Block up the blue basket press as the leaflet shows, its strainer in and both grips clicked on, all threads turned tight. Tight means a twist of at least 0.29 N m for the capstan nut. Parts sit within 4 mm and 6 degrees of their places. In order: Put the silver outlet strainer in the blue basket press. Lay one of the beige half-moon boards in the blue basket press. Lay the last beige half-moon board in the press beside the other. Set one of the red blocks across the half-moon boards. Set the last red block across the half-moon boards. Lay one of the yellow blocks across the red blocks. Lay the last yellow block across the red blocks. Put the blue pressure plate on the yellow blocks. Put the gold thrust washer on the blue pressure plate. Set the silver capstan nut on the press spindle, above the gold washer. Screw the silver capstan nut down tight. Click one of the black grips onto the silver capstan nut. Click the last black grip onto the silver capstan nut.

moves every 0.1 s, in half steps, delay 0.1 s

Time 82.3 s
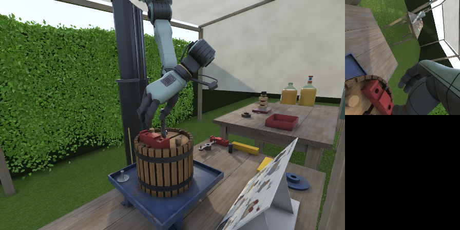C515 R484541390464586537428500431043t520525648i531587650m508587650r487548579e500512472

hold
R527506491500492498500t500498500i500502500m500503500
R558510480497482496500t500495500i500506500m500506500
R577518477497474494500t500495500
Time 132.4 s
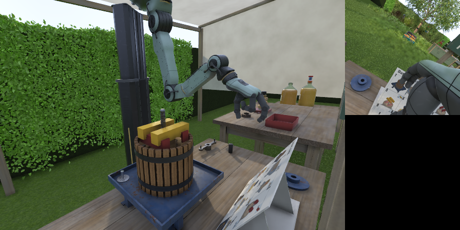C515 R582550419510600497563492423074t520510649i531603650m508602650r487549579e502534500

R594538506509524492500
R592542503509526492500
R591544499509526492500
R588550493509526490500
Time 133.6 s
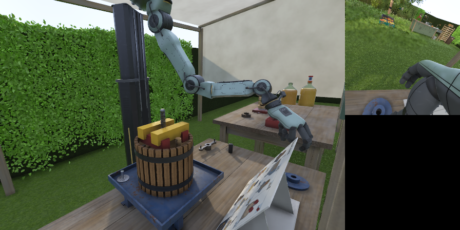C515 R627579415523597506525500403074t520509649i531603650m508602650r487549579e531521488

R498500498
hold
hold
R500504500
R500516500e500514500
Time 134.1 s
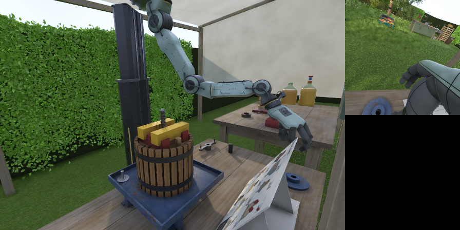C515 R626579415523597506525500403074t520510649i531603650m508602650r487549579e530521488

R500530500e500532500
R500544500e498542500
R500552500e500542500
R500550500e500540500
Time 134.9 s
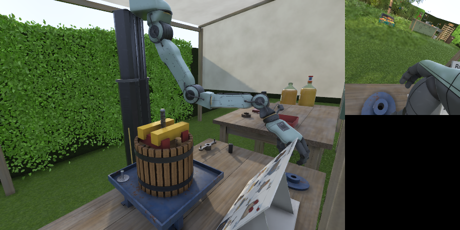C515 R626595415523597506525500403074t520510649i531603650m508602650r487549579e531536488

R500536500e500540500
R500530500e498542500
R500516500e498530500
hold
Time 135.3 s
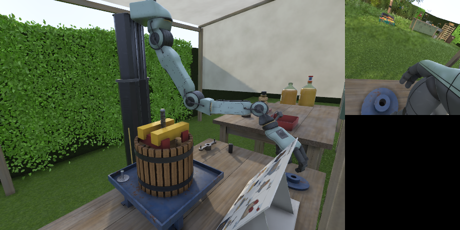C515 R626603415523597506525500403074t520510649i531603650m508602650r487549579e530545488

hold
hold
hold
R509520505
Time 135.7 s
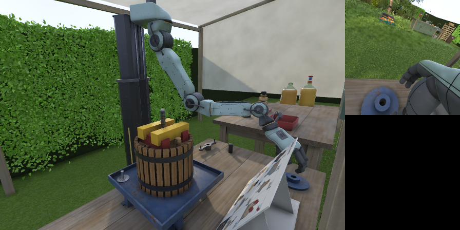C515 R626604415523597506525500403074t520510649i531603650m508602650r487549579e530546488

R519540507
R523550506
R525552506
R526554508
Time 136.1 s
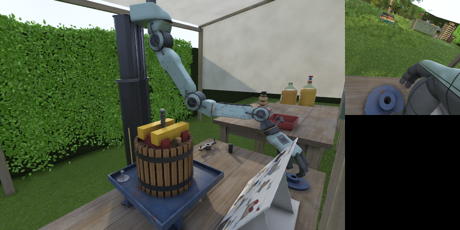C515 R630611416523597506525500403074t520510649i531603650m508602650r487549579e534544487

R523548506t500503500i500498500m500498500
R517538505t500502500i500499500m500499500
R513526504t500511500i499495500m500495499r500500499
R507514503t500502500i500498500m500499500r500500501
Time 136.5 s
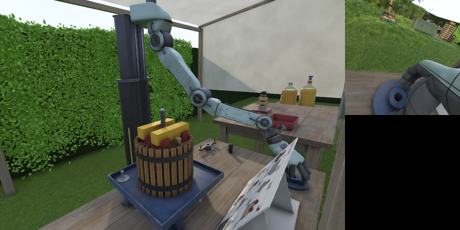C515 R635622417523597506525500403071t520511649i531602650m508601650r487549579e541539485

Rt500505500i500497500m500497500r500499500
Rt500498500i500499500m500499501r500500501
Rt500501500i500498500
Rt500503500i500495500m500495500
Rt500504500i500495500
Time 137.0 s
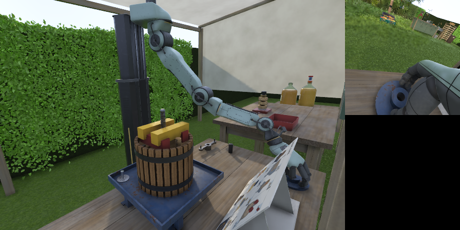C515 R636623417523597505525499403064t520516649i531598650m508599650r487548580e542537484

Rt500504500i500495500m500495500
Rt500504500i500495500m500495500
Ri500495500
Rt500503500i500495500m500496500
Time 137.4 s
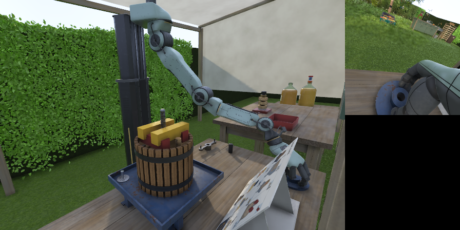C515 R636623417523597505525499403055t520520649i531593650m508596649r487548580e542537484

Rt500503500i500495500m500496500
Rt500504500i500495500m500496500
Rt500499500i500495500m500496500
Ri500500499m500496501
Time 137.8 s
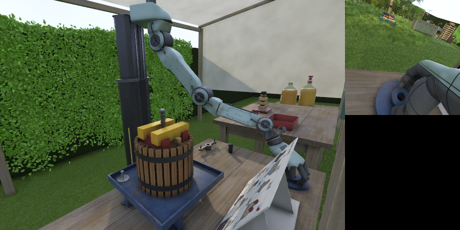C515 R636623417523597505525499403046t520523649i531586650m509591649r487548580e542537484

Ri500501500m500496501
Rm500496501
Rm500495500
Rm500494500
Rt500508499i499496499m499496499r500500499
Rt501522496i499489498m499490497r500500497
Rt503535491i498483496m499484494r500500496
Rt503537489i498482495m499482493
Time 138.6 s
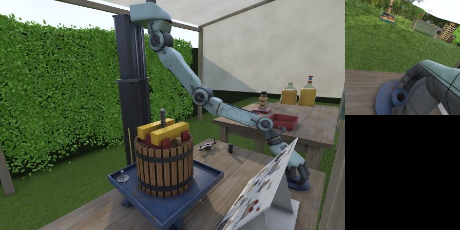C515 R636623417523597505525499403043t520524649i531585650m508586650r487549579e542537484

Rt503538488i498481495m499480493r500500496
hold
Rr500500497
Rr500501497
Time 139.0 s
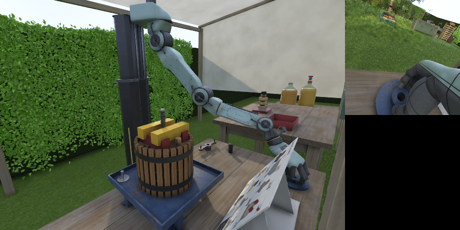C515 R636623417523597505525499403040t520525648i531584650m508585649r487549574e542537484

hold
R500498500r500501497e502492498
R500488500e502482498
R500474500r500501497e500472500
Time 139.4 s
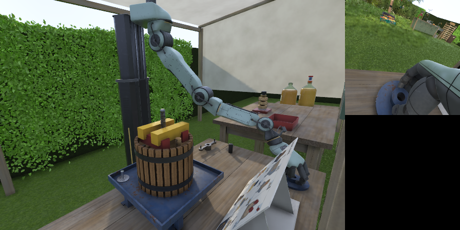C515 R636623417523597506525499403040t520525648i531584650m508585650r487550571e542537484

R500456500e498466500
R502440500e496462503
R500432500r500501499e491466506
R500438498e492466503
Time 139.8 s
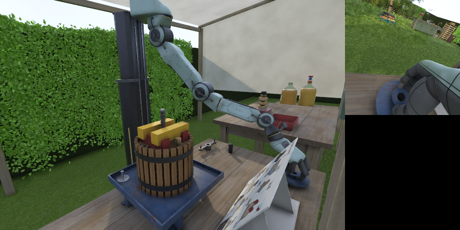C515 R636618417523597506525500403040t519525648i531584650m508585650r487551568e542530484

R500448498e496462501
R498454500e498460500
R500452500e498460500
R500454500e500460500
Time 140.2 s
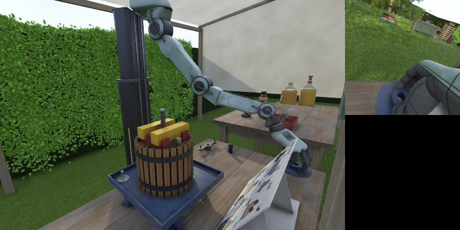C515 R635605417523597506525500403040t519525648i531584650m508585650r486551567e541521485

R498454500e498462500
R498452500e498462500
R500452500e500460500
R500454500e500460500
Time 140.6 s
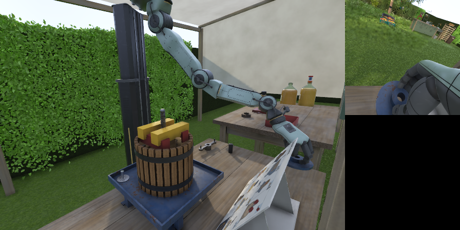C515 R636596417523597506525500403040t519525648i531584650m508585650r486551567e541513485

R498454500e498462500
R498452500e498462500
R498452500e498460500
R498452500t505537489e500460500
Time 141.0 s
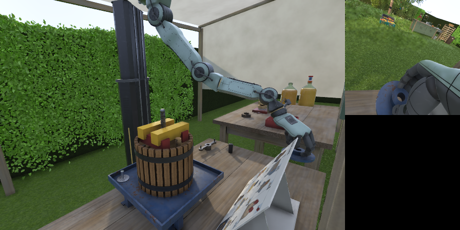C515 R636588417523597506525500403040t519525648i531584650m508585650r486551567e541504485

R500452500e500460500
R500454500e498462500
R498456502e498462500
R498462502e502456500
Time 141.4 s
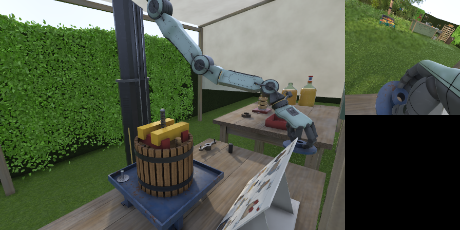C515 R636578417523597506525500403040t519525649i531584650m508585650r486551567e541494485

R498472500e504462497
hold
R500492500
R500492500
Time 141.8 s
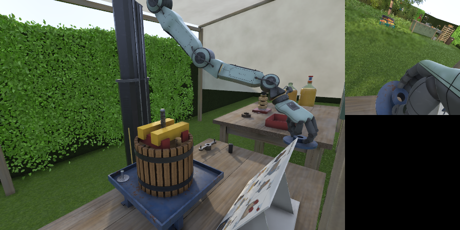C515 R635574417523597506525500403040t519525649i531583650m508585650r486551567e542487484

hold
hold
R482478501
R466466502
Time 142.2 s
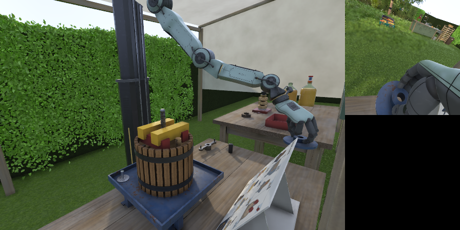C515 R635574417523597506525500403040t519525649i531583650m508585650r486551567e542487484

R454462502
R446458503
R438454502
R431452501
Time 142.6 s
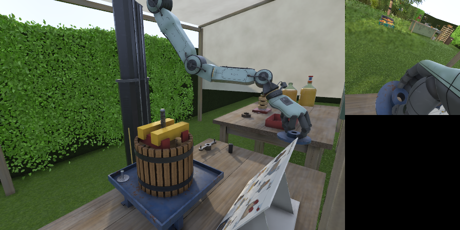C515 R626567418523597506525500403040t519525649i531583650m508585650r486551567e531496489

R423448499500502500500
R415444500
R411442499
R408442497
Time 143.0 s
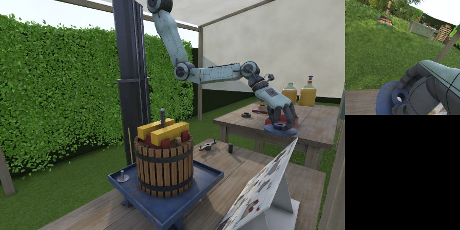C515 R612559418523597505524500403040t519525649i531583650m508585650r486551567e516504496

R408442495
R408444493502504502500
R407444491502508502500
R405446492500514500500
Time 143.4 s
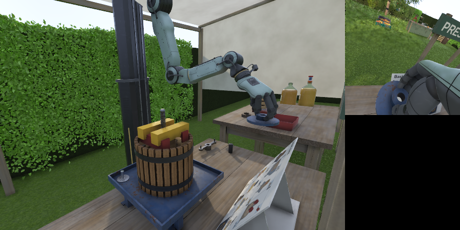C515 R592548417523597505524500403040t519525649i531583650m508585650r486551567e504509501

R405448492500520500500
R403450490500526502500
R403452488500530502500
R405456488500532502500
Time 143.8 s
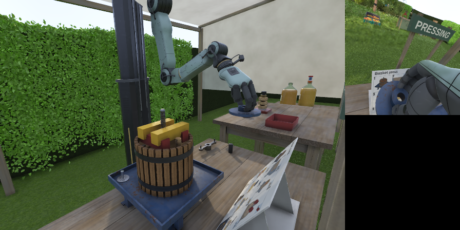C515 R569536415524597502509500400040t519525649i531583650m508585650r486551567e497510506

R404458486500532502500t505538488i497481494m500481493
R402458486498534500500
R400460484498534500500
R398464487500532502500
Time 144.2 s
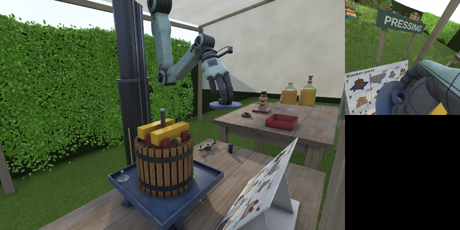C515 R550529412524597497488500401040t520525649i531583650m508585650r486551567e492511509

R398466485500532502500
R400470484500532502500
R398474483498528502500
R396476483498524502500
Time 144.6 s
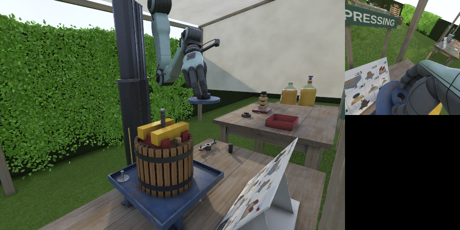C515 R529522409523597491464500407040t520525649i531583650m509585650r486551567e490511510

R396480485500518502500
R398486485500512500500
R400494484
R413504488498502502500
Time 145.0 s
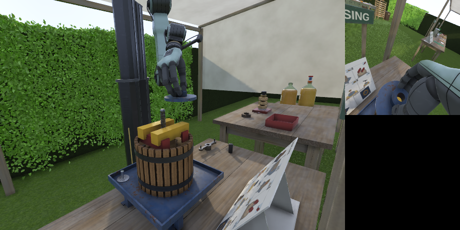C515 R503519404521597488450500414040t520525649i531583650m509585650r486551567e488512510

R440516492
R467518495
R488508500
hold
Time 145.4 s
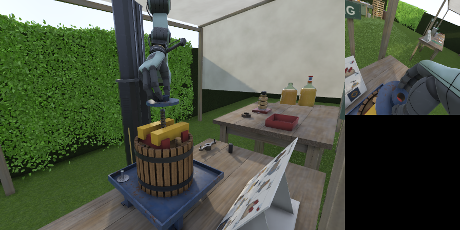C515 R489523402521597487449500414040t520525649i531583650m509585650r486551567e486512512

hold
hold
hold
hold
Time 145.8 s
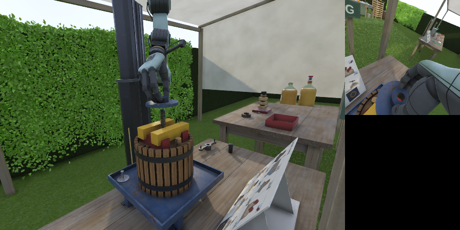C515 R489523402520597487449499414040t520525649i531583650m509585650r486551567e486512512

hold
R498492502
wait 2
R502508500
R502522500
R502524502
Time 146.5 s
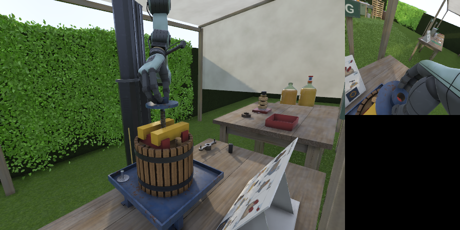C515 R489525402520597487449499414040t520525649i531583650m509585650r486551567e486512513

R500518502500500500500
R498518502t503538488
R498524502
R498528502
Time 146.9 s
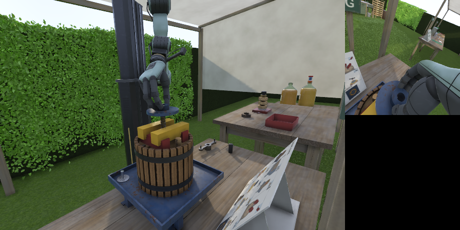C515 R489530402520597487449499414040t520525649i531583650m509585650r486551567e486512515

R500528502
R500528502
R500526502
R498522502
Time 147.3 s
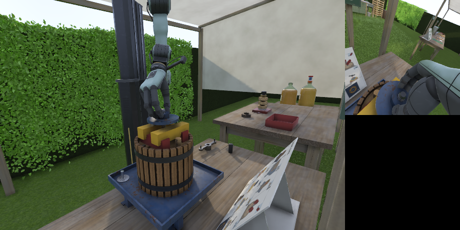C515 R490539402520597488449500414040t519525649i531583650m509585650r486551567e486512519

R498516502
hold
R500496502
hold
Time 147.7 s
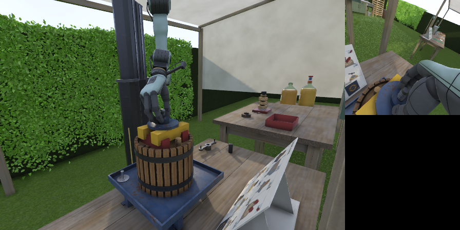C515 R489543402520597487449499414040t519525649i531583650m509585650r486551567e485512520

hold
R498498502t503529492i498486496m499486495
Rt501510498i499495499m500495499
Rt500499500i500501500m500501500
R500498500
Ri500501500m500501500
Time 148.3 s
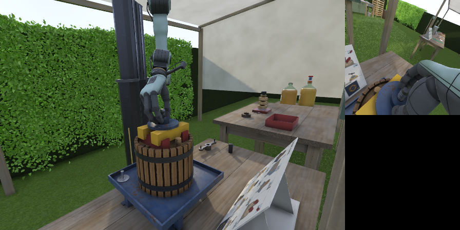C515 R489543402520597487449499414043t519523649i531584650m508586650r486551567e485512520

Rt500501500
R500500502t500498500i500503500m500503500
Rt500495500i500507500m500507500r500499503
Rt500492499i500509500m500509499r500497507
Rt500494500i500508500r500497508
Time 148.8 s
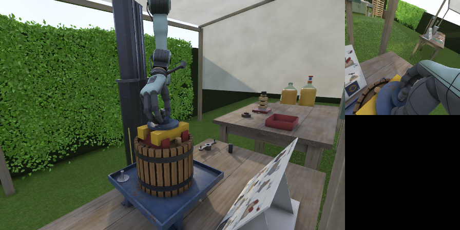C515 R490543402520597487449499414053t519519649i531590650m508592650r487551569e485512520

Rt501497500r500498507
Rt501500500m500501500r500500505
R500496500r500500504
R500478500t500501500
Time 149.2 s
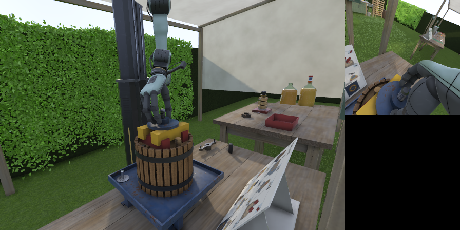C515 R490543402520597487449499414063t520515648i531596650m508597649r487548578e485512520

R500456500
R500440500
R500434500
R500444500
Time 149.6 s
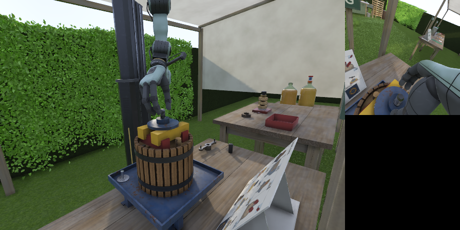C515 R489534402520597487449499414062t520515649i531596650m508597649r487548580e486512518

R500462500
R500480500
hold
hold
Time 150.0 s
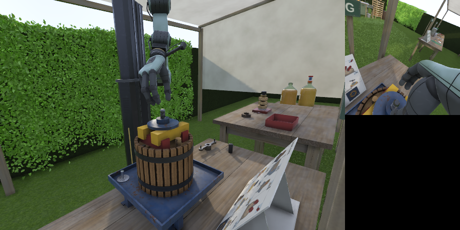C515 R489525402520597487449499414062t520515649i531596650m508597649r487548580e486512513

hold
hold
hold
R500502498
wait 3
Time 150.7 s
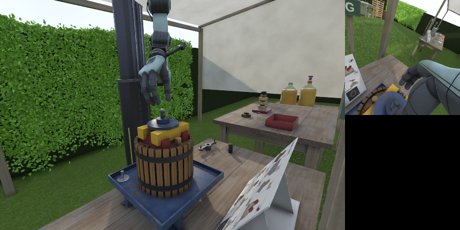C515 R489525402520597487449499414062t520515649i531596650m508597649r487548580e486512513

Rt500499500i500502500m500499500
Rt500493501i498509501m499488496
Rt500483501i494519501m498466476
Rt500476499i493524499m499459453
Rt500479498i492519497m501472449
Ri494510497m501489470
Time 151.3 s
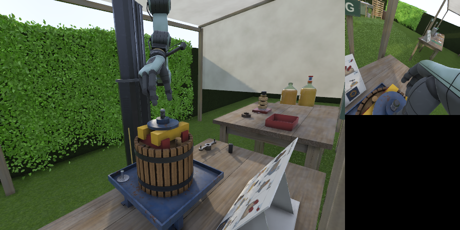C515 R489525402520597487449499414068t519504650i527611651m507571634r487548580e486512513

Rm501497489
Rm500500495
hold
hold
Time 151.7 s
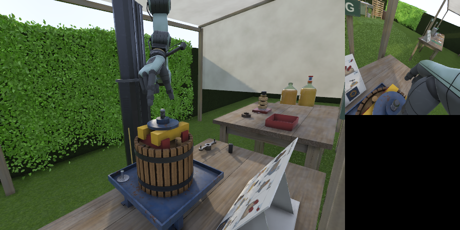C515 R489525402520597487449499414083t519487647i520625648m508551593r487548580e486512513

R512486524500492502500t500502501i500491502
R525476551500484502500t500505501i500488502
R535482573501476504500t500509501i500486501
R541496588503470504500t500511501i500489500
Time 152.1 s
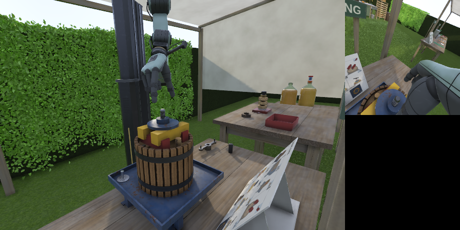C515 R492523407520597488454499411078t519488648i520618650m508553590r487548580e486512517

R540518591503466504500t500510500i500490500
R534536582501464504500t500507499i500490496
R528552570501462504500t500505499i500489491
R524560561501462504500t500507500i501490486
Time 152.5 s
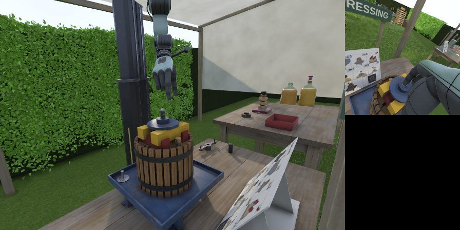C515 R499525424518598493474498403059t520501649i520605650m508553590r487548580e484511536

R519566554501464504500t500508500i501495491
R516570548499464504500t500509495i501497492
R515572542499464504500t500511487i501497493
R513572538499464504500t502511483i501498495
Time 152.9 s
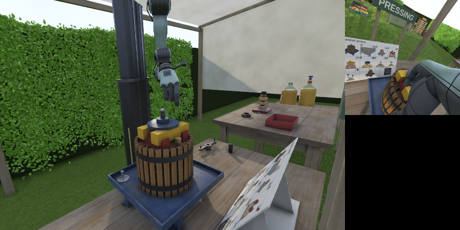C515 R505540439515599498506497400043t520511648i521592636m508553590r487548580e483506553

R510572535499464504500t502511490i501496498m500500499
R512574533499464506500t500515501i502487496m500500497r500501497
R512574533499466506500t500499499i500501500m500499500r500501500
R510576533499464504500t501496495m500500501r500500501
